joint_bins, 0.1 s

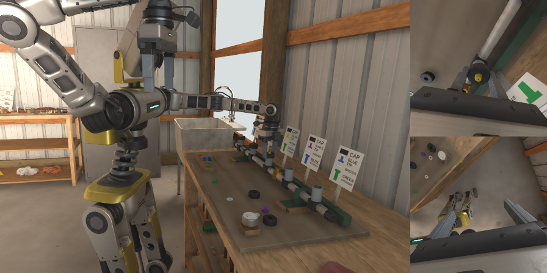R joints 17 137 17 108 -33 104 -154, 256 -312 467, 0 0 -100, 0 -100 0, 110. L joints 83 48 -84 72 85 -89 155, 533 335 134, 0 0 -100, 75 66 0, 45. Torso joints 472. Base. Camera 482 -897 499, -19 95 -23, 98 21 2

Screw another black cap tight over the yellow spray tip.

128 128 128 128 128 128 128 255 128 128 128 128 128 128 128 90 128 128 128 128
